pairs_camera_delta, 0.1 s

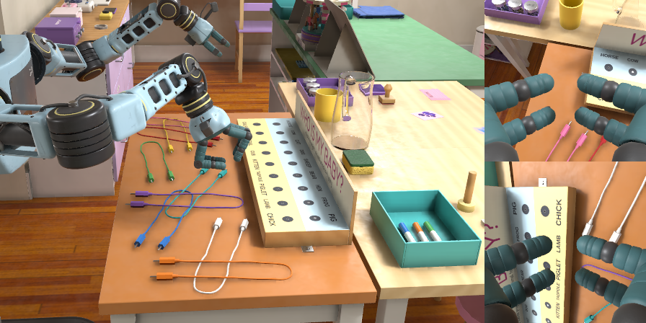R -19 10 1251, 48 84 27, -88 47 9, 19, tips 19 -18 109, 19 17 109, -19 17 109, -19 -18 109. L -50 -331 1799, 72 50 48, 29 41 -86, 18, tips 19 17 109, 19 -17 109, -19 -17 109, -19 17 109. Base. Camera 696, 2 -91 -42

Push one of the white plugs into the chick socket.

R: position x=-11 y=+35 z=+17 rotation rx=+7.5 ry=+6.9 rz=+11.7 grip=-1 index index_x=+0 index_y=+0 index_z=+0 middle middle_x=+0 middle_y=+0 middle_z=+0 ring ring_x=+0 ring_y=+1 ring_z=+0 | L: position x=+0 y=+0 z=+0 thumb thumb_x=+0 thumb_y=+0 thumb_z=+0 index index_x=+0 index_y=+0 index_z=+0 middle middle_x=+0 middle_y=+0 middle_z=+0 ring ring_x=+0 ring_y=+0 ring_z=+0 | base forward=+0 left=+0 turn_left=+0.0
